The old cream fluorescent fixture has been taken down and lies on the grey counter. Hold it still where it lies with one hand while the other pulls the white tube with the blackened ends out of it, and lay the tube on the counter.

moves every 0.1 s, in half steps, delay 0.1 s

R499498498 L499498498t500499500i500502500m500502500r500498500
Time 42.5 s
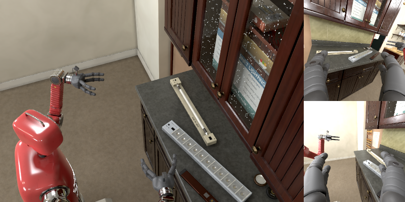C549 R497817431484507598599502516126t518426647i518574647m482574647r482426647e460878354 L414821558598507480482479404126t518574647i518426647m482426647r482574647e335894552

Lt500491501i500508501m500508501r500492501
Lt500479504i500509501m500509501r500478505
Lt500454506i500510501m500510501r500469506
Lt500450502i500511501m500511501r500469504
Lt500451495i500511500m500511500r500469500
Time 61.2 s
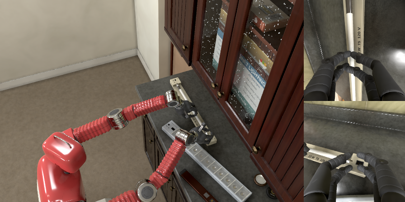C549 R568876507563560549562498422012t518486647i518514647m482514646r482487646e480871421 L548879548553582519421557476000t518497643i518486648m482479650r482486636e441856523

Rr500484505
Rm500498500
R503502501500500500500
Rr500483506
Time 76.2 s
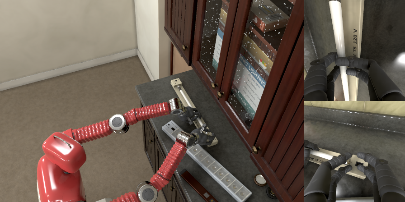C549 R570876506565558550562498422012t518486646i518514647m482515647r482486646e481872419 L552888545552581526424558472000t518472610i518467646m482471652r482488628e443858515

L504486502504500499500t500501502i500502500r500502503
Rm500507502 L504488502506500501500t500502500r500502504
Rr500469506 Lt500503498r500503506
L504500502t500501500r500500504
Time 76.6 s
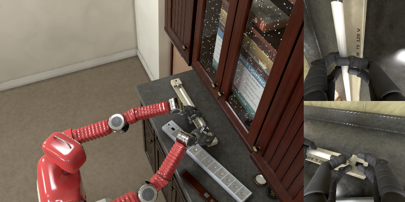C549 R570876506565558550562498422012t518486646i518514647m482515647r482486646e481872419 L552885545553580529424559474000t518474610i518468646m482476651r482494634e443857514

L504504502500500500500t500499502r500493499e499500506
Lr500488493
hold
L504502502
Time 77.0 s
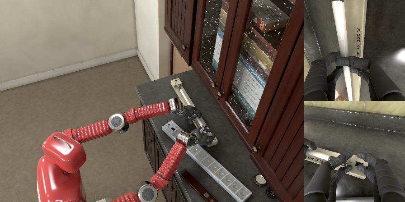C549 R570876506565558550563498422012t518486646i518514647m482515647r482487646e481872419 L552885545553580529424559474000t518473612i518468646m482476651r482494636e443857515

Rm500506502 L504502502504500502500e504504488
L505502504508500502500t500500499e506508477
Rr500469506 L506502501511500502500t500501495e504504488
L505498504514500503500t500502493
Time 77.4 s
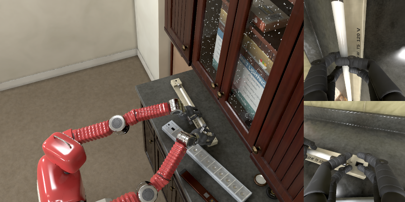C549 R570876506564558550563498422012t518486646i518514647m482515647r482486646e481872419 L552884545552579533423560477000t518473610i518468646m482475651r482493635e444857512

Rm500505502 L503498505514500503500t500501499r500491494
L506496501514500503500t500500504
L504496502511500502500
L504498502508500502500e503506483
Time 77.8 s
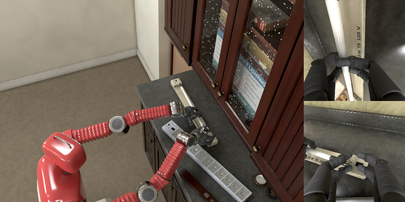C549 R570876506564558550563498422012t518486646i518514647m482515647r482486646e482872419 L552883546551576540422561483000t518474610i518468646m482475651r482493635e444857511

hold
hold
Rm500504502
hold
L504504502
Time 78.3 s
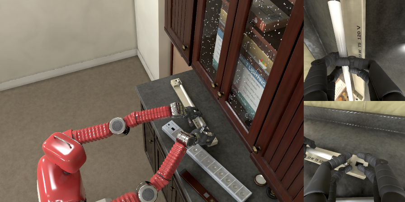C549 R570876506565558550563498422012t518486646i518514647m482515647r482486646e482872419 L552883546551576541422561484000t518473611i518468646m482475651r482493635e444858509

Rr500470506
R503536505 L504502507e495492518
R501508502 L499502513
R500490500m500504502 L490500521
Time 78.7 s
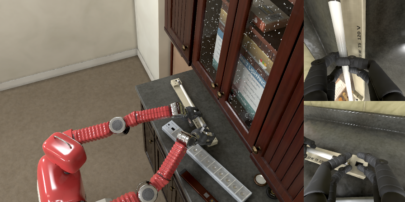C549 R570876505564559549562498422012t518486646i518514647m482516648r482484647e481871420 L552883547551576541422561484000t518473611i518468646m482475651r482493635e443856513

R497480502m500501500 L483496525498500501500
R497464492m500497499r500498500 L473490528496500505500
R498456475m500496498r500521496 L461490521491500511500
R496452462r500526495 L447500518487498516500
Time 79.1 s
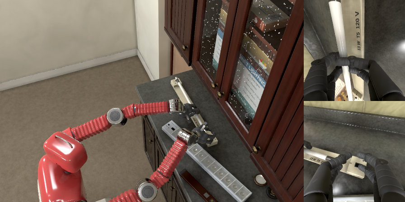C549 R570870504563560549562498422012t518486647i518514647m482516648r482465651e481867420 L547882552548579539420557482000t518473611i518468646m482475651r482493635e439851524

R487450448r500520495 L436506516482498519500
R473448437r500510497 L434510505481498522500
R460450426 L438514500481498522500
R447456423e526518416 L450520497483498521500
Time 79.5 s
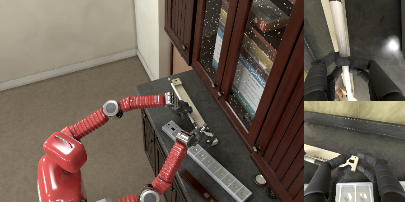C549 R566861494563560549562498422012t518486647i518514647m482514647r482485647e484867412 L536884554537588531414545475000t518473611i518468646m482475651r482493635e434848532

R440462427r500501500e520514417 L464522500485500517500
R437470434 L477522498488500515500
R444480444 L487518499492498510500
R455490460 L496514498
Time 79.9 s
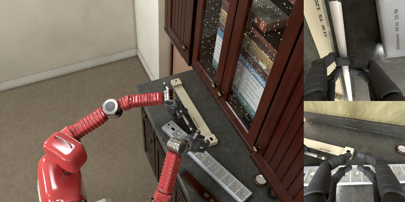C549 R553854478564560549562498422012t518486646i518514647m482514647r482486647e489871393 L529889553526594522410531471000t518473611i518468646m482475651r482493635e433849535

R465494473 L497510499
R480498487 L497508499t500499502
Lt500499500
Lt500500498r500493495
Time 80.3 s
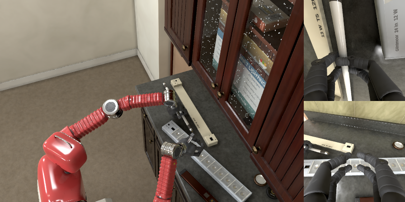C549 R549853474563560549562498422012t518486646i518514647m482514647r482486647e489873389 L529889553526594522410531470000t518473612i518468646m482474651r482492634e433849535

hold
hold
Lt500501498m500514497
Lt500500502
R500500500 Lt500500503r500493496
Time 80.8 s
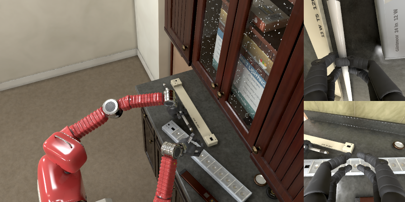C549 R549853474563560549562498422012t518486646i518514647m482514647r482486647e489873389 L529889553526594522410532470000t518473609i518468646m482474651r482492634e433849535

hold
R500500500
Lt500500502
L500498500500500500500t500500503
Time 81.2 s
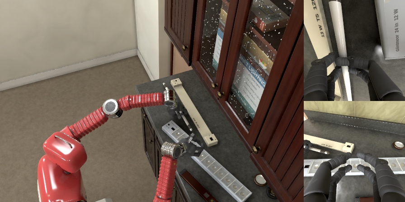C549 R549854474563560549562498422012t518486646i518514647m482514647r482486647e489873389 L529889553526594522410532470000t518473611i518468646m482474651r482492634e433849535

hold
Lt500500498r500493495
L497498499t500501492
R497496499 Lt500502492
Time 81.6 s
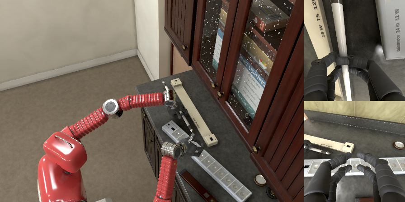C549 R549854474563560549562498422012t518486646i518514647m482514647r482486647e489873389 L529889553526594522410532470000t518473612i518468646m482475651r482492634e433849535

hold
L497500499497500499500
L497502499496500498500
L497504499494500499500
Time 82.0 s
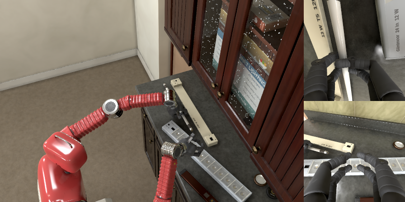C549 R549854474563560549562498422012t518486646i518514647m482514647r482486647e489873389 L529889553526594521410532470000t518475605i518468646m482475651r482492634e432849536

L498506501494500499500t500498506
hold
L500506500497500499500
Lt500500502
